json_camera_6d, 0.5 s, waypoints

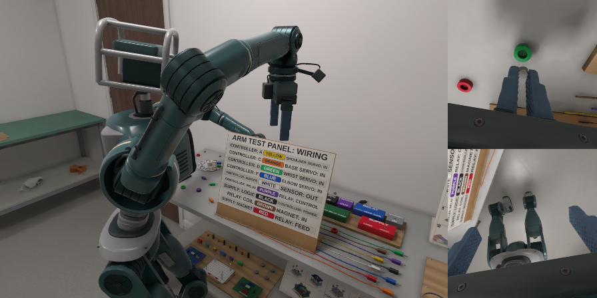R 140 -54 714, 0 93 37, 4 37 -93, 110. L 136 162 1323, -9 97 24, 79 22 -57, 11. Base. Camera 701, 0 -93 -37
{"right": {"position": [0.140, -0.054, 0.714], "rotation": [0.999, -0.017, 0.032, 0.036, 0.371, -0.928], "gripper": 0.110}, "left": {"position": [0.136, 0.162, 1.323], "rotation": [0.606, -0.134, 0.784, 0.790, 0.219, -0.573], "gripper": 0.011}, "base": [0.000, 0.000, 0.000]}

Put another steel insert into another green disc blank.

{"right": {"position": [0.140, -0.054, 0.714], "rotation": [0.999, -0.017, 0.032, 0.036, 0.371, -0.928], "gripper": 0.110}, "left": {"position": [0.138, 0.170, 1.332], "rotation": [0.607, -0.143, 0.782, 0.789, 0.221, -0.573], "gripper": 0.000}, "base": [0.000, 0.000, 0.000]}
